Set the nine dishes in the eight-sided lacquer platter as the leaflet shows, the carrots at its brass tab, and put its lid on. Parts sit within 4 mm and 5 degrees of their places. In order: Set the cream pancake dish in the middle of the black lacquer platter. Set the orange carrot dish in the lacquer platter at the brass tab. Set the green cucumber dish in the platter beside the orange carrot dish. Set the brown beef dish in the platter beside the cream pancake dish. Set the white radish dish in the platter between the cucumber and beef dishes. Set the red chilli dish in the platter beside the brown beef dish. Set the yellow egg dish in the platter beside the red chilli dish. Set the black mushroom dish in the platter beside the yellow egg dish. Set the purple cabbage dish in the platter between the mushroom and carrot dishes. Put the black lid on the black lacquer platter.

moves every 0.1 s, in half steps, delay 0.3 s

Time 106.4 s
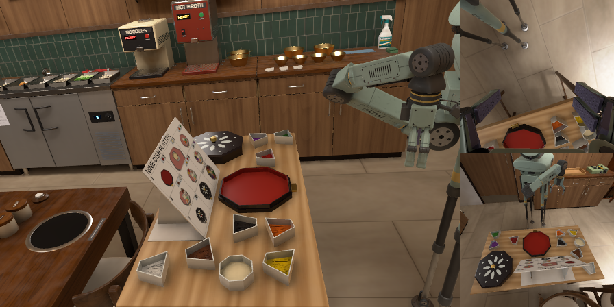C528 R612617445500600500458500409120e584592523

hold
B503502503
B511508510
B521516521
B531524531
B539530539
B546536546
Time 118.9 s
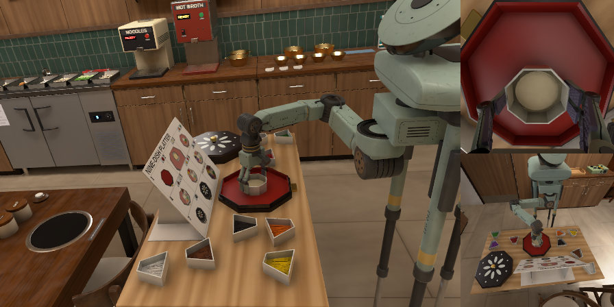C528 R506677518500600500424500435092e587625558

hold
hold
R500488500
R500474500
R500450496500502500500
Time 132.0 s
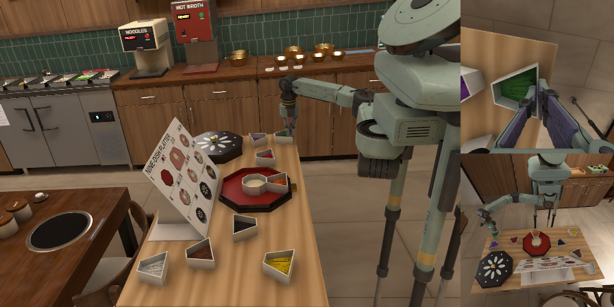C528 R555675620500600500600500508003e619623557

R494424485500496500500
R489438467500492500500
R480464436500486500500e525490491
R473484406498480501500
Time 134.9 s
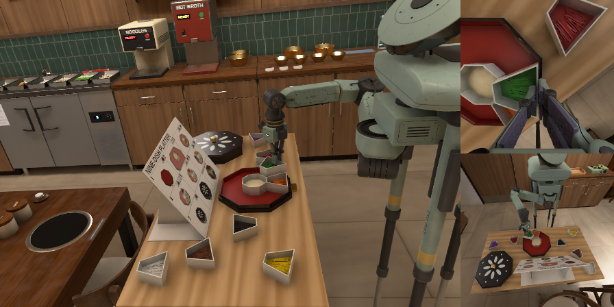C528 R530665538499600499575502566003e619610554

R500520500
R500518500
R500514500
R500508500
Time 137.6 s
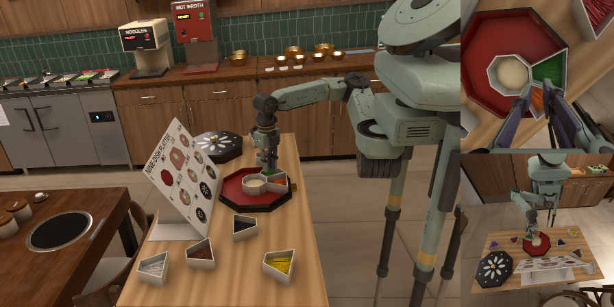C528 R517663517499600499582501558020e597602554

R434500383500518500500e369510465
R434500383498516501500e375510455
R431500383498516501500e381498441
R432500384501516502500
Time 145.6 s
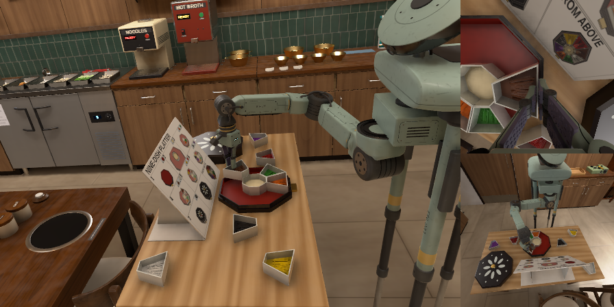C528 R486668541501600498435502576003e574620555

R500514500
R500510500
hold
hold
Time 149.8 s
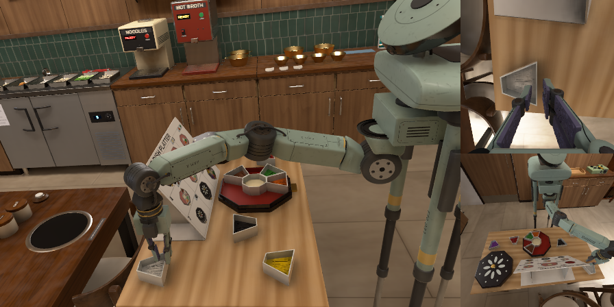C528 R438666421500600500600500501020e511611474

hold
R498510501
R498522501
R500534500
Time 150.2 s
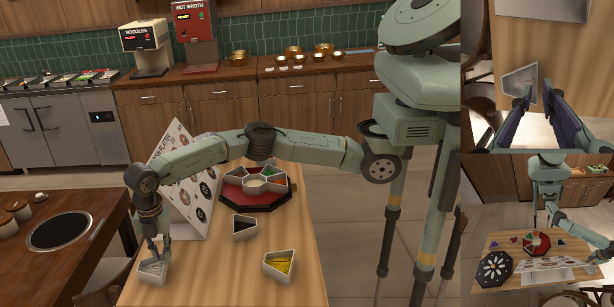C528 R438666421500600500600500501020e511611473

R500536500
R500530500
R498520501500500500480
R500510500
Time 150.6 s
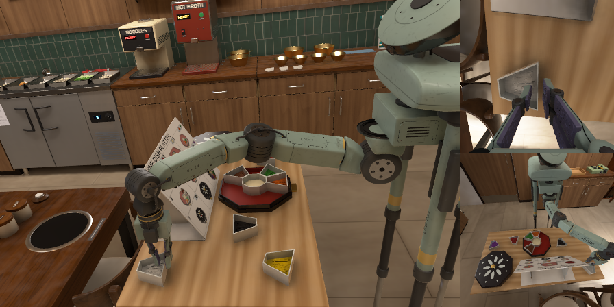C528 R438672421500600500600500501020e511614474

R500506500
hold
hold
hold
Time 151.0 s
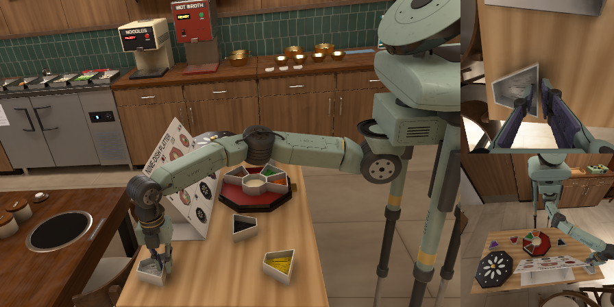C528 R438675421500600500600500501007e510616474

R500498500
R500490500
R500476500
R502448499
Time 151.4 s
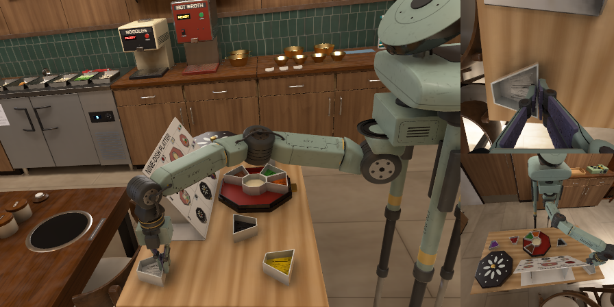C528 R438675421500600500600500501003e510616474

R503426501
R515422503500496500500
R533438507500490500500
R565464520500482500500
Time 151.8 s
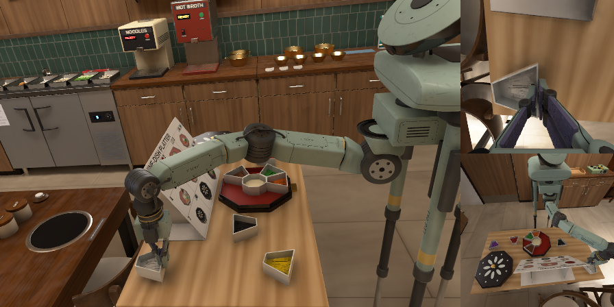C528 R438668421500600500600500501003e511613474

R592486533500474500500
R612496549499468498500
R619500562498464496500e545494628
R615500577498462496500e550514629
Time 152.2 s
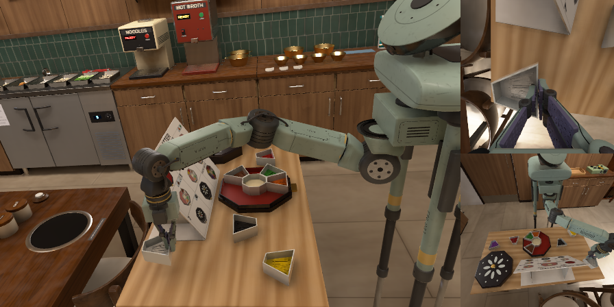C528 R451657425499600500599501513003e516603488

R609502590499462498500e558518623
R595500599501462497500
R588500607501462497500
R579500614500464496500
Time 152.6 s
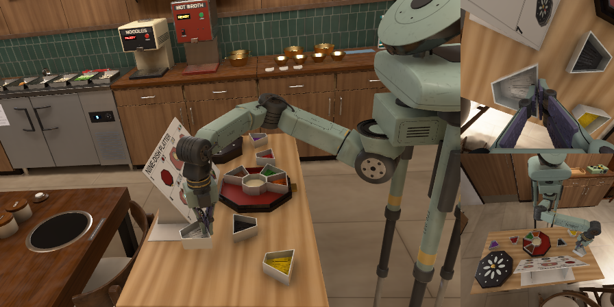C528 R474657441498600499592502539003e527603515

R572500623500462496500
R560500627499462498500
R552500629499462498500e609522578
R546500634499462498500e610524566
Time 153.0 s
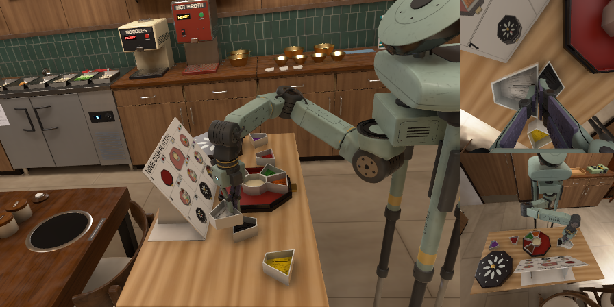C528 R490657461499600499580501560003e540604532

R540500635502462499500e604534556
R534500636500462500500e602526543
R529500636500462500500e604500529
R525498641500462500500e599492520
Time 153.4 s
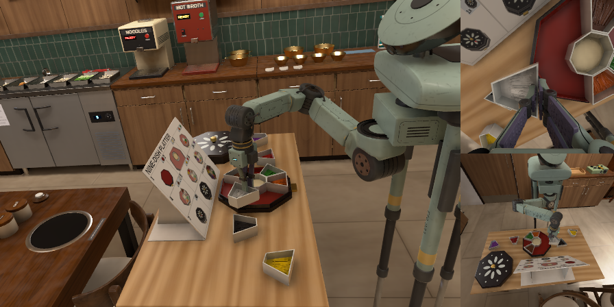C528 R501657492499600499558501582003e568612551

R521500638500462500500e581510516
R515504639500462500500e567500507
R513506636500464500500e556492502
R509510620501470502500e538504503
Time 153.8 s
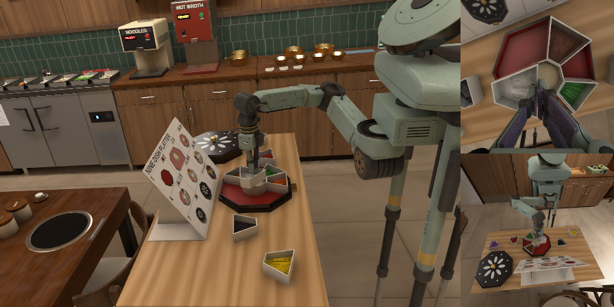C528 R506657517500600498537502593003e584612556

R505516595501476502500
R502514560503484501500
R502508529502492499500
R501502511
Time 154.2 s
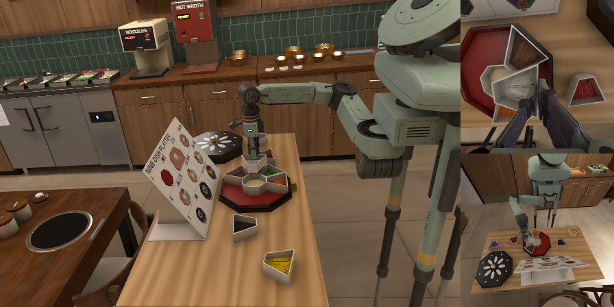C528 R508660545500600497511503599003e597614557

R499500503500498500500
hold
hold
R497510499
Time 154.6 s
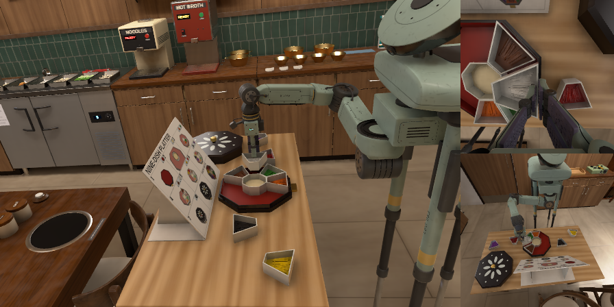C528 R509661549500600498507502600003e597615558

R497522499
R498526496
R500522496
R500520496
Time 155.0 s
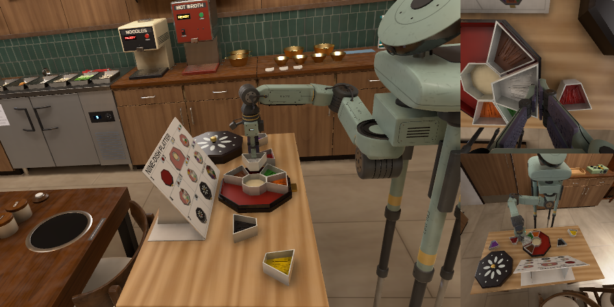C528 R508663549500600498507502600003e597616558

R500518496
R500520496498498501500
R499520498
R500520500
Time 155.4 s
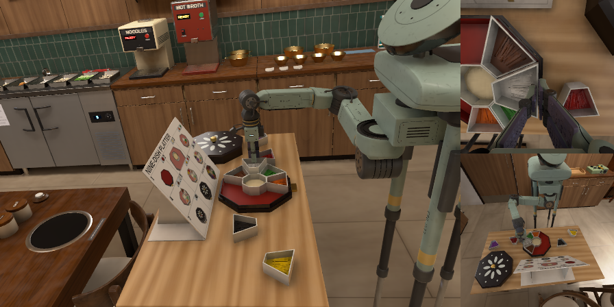C528 R508668548500600498507502600003e597618558

R500518500
R500514500
R500510500
hold
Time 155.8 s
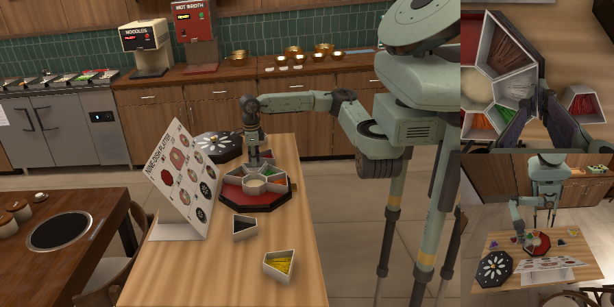C528 R508672548500600498506502600003e598620559

hold
hold
hold
R500500500502500499510
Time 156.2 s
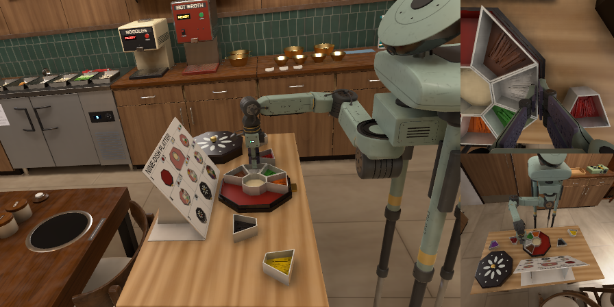C528 R508673548499600498506502600003e598621559

R500500500502500499508
hold
hold
hold
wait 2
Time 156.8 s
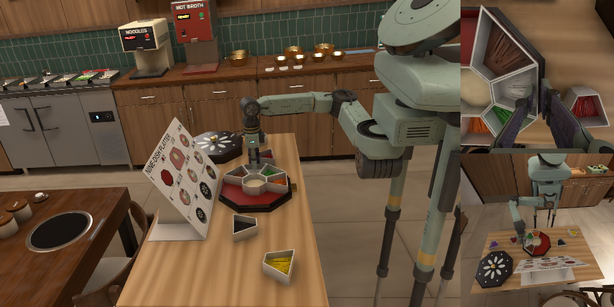C528 R508673548500600499506501600014e598621559

R500490500
R500478500
R501460502500504500500
R505450504498508501500
R511460512500522500500
R521478523500540500506
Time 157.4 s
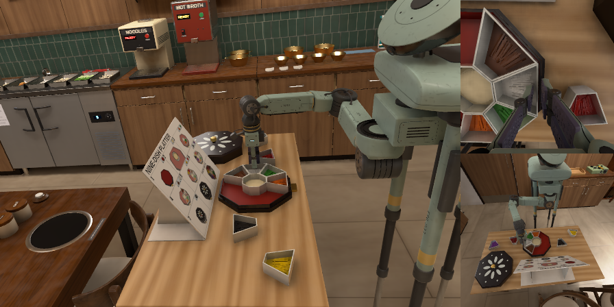C528 R508670548500600499506501600014e598619558

R532492535499564498500
R542498546499582498500
R547500550501592497500
R548500552502596499500e548490493
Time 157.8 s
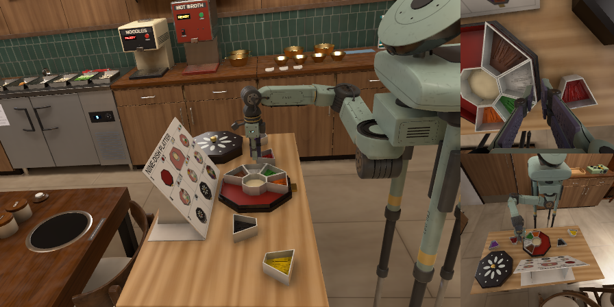C528 R511663552499600499528502596016e602615558

R548504552502594499500
R547508550502590499500
R538514541502578499500
R528516532502560499500
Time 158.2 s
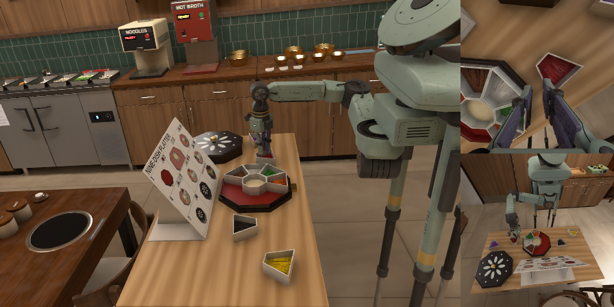C528 R521663562499600499582501557020e612612556

R519512519500536500500
R509506509500518500500
R504504503
hold
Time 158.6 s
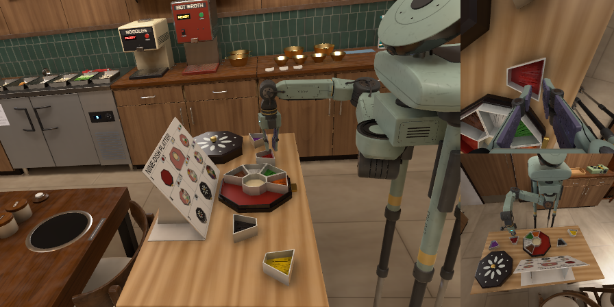C528 R528666570500600500599500512020e617611555

hold
hold
R498510501
R498520501
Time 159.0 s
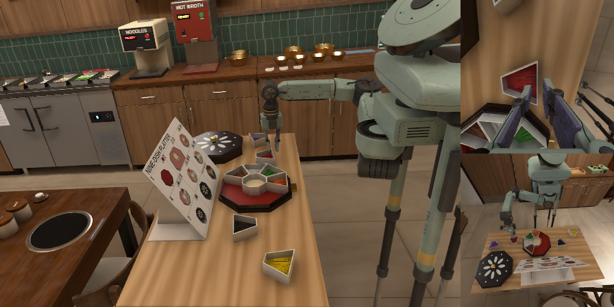C528 R529667571500600500600500504020e618611554

R500532500
R500534500
R500528500
R500520500500500500480
R500512500
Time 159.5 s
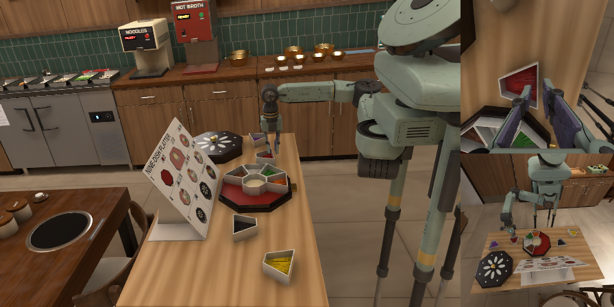C528 R529671571500600500600500504020e618614555

R500506500
hold
hold
hold
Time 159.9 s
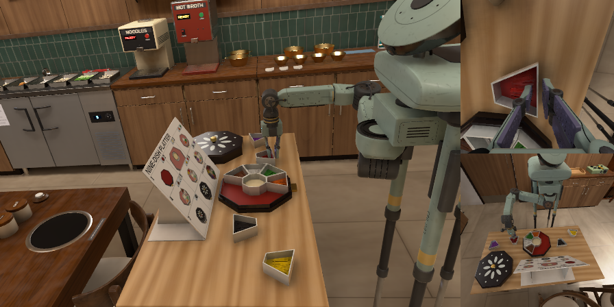C528 R529675571500600500600500504015e618615555

R500498500
R500490500
R500476500
R500448500
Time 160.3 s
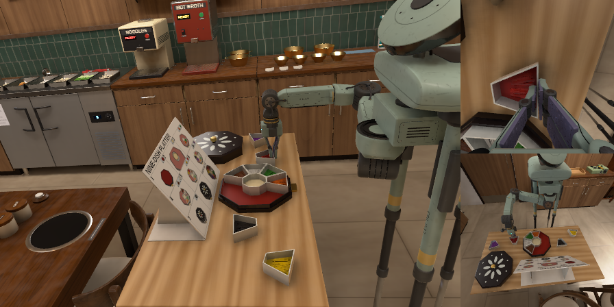C528 R529675571500600500600500504003e618615555

R499424498500498500500
R492422493500488500500
R483440484500472500500
R466468470500448500500
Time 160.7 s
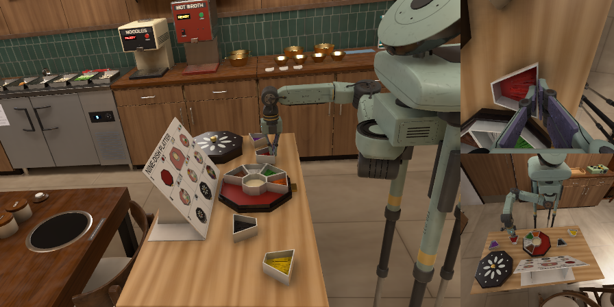C528 R529668571500600500600500504003e618610554

R452488455500426500500
R441498445499410498500
R434500440500400500500
R434500440498396501500
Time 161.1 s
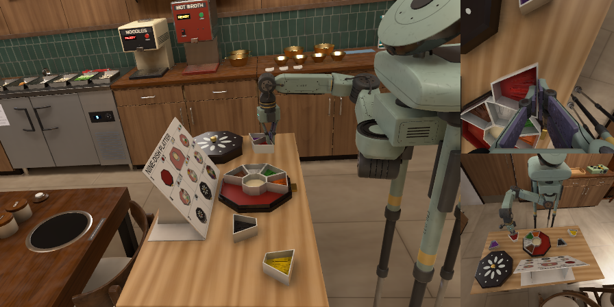C528 R524657567500600500595500532003e612608555

R435498437498394501500
R435498437498396501500
R433500438498396501500
R434500440498396501500e432492491
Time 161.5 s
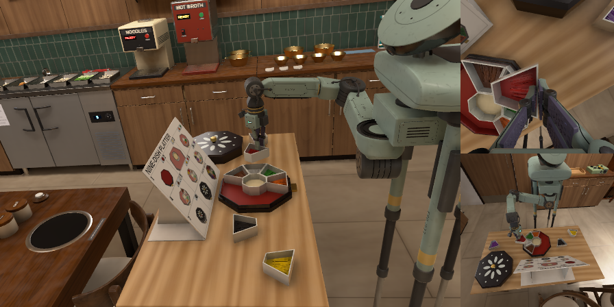C528 R511657554501600500549500587003e598611557

R434500440498396501500e430490487
R434498440498394501500
R437500441498396501500
R433502438498394501500
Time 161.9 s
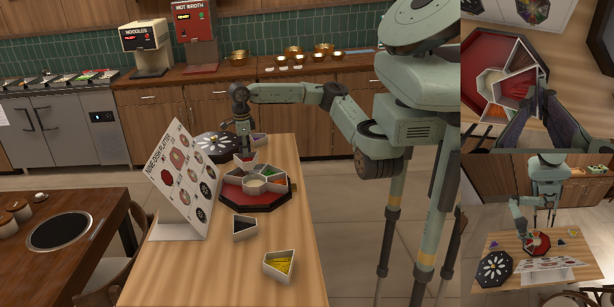C528 R497657541501600500474501596003e582611555

R436504439498398501500e428500475
R445510448498412501500e440488473
R458514459498430501500e455494479
R473512476498456501500
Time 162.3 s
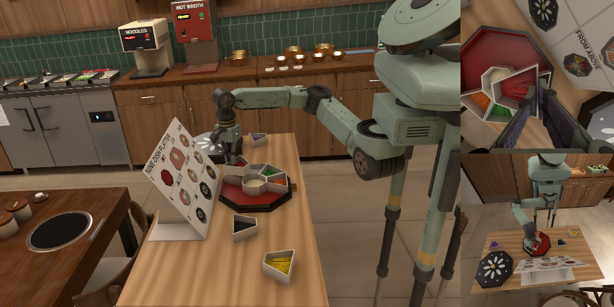C528 R483658528502600499414502552003e566613551

R486506487498476501500
R495502496
hold
hold
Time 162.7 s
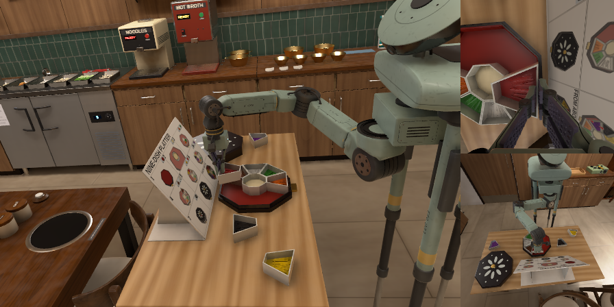C528 R475660521502600499401502512003e559612548

R500498500502500499500
R500502500
R499512498
R501522497
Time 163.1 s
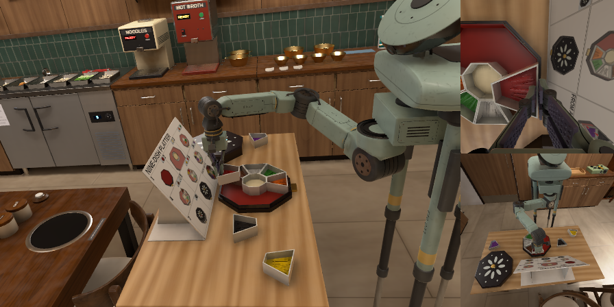C528 R475660520501600499400501507003e559613548

R502526499
R504524500
R504520500
R506518499
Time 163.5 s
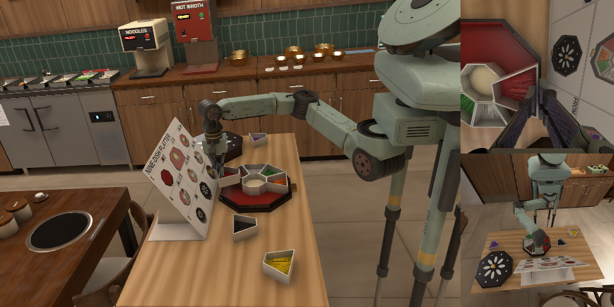C528 R475664520502600500400502507003e559615548

R504520500
R503520501
R500520500
R500518500
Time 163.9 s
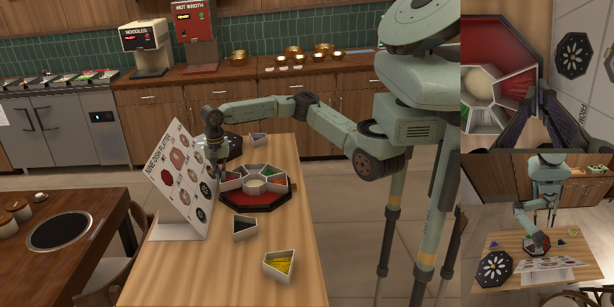C528 R476668520502600500400502507003e559616549

R500514500
R500510500
hold
hold
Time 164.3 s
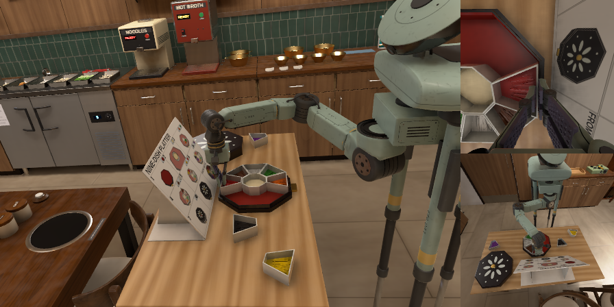C528 R476673520502600500400502507003e560619549

R500500500500500500510
R500498500500500500508
hold
hold
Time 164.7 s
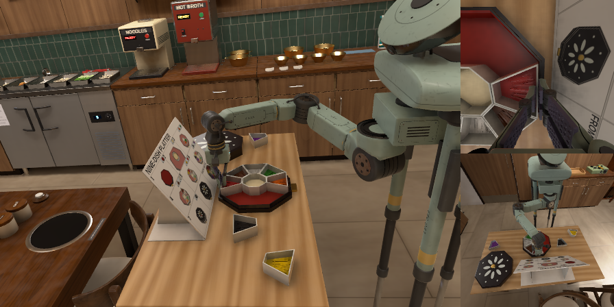C528 R476673520502600500400502507004e560619550

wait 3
R500490500
R500478500
R503460496
R505448488
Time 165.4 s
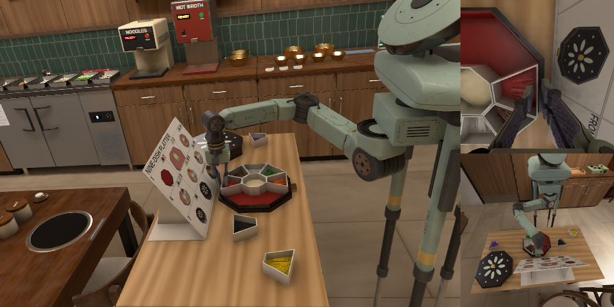C528 R476673520502600500400502507014e560619549

R514460467500502500500
R526480446500504500506
R540494418500506500500
R549498397500506500500
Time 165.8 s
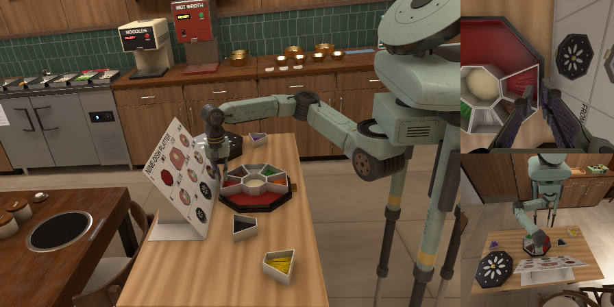C528 R477664518501600500400501508014e560614549

R555500382500508500500
R555500378500508500500
R557500377499508498500
R557500377497508499500
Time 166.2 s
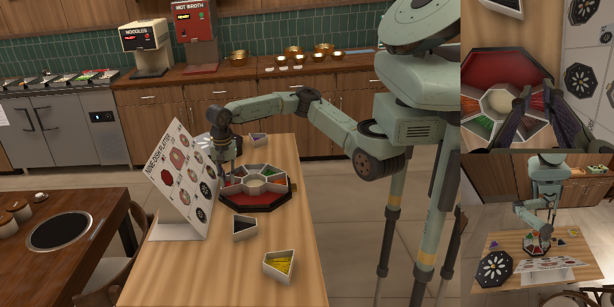C528 R486663500501600500401501512020e560611548

R558500379497508499500
R558500379498508501500
R557500377498508501500
R556500380497508499500e434494444
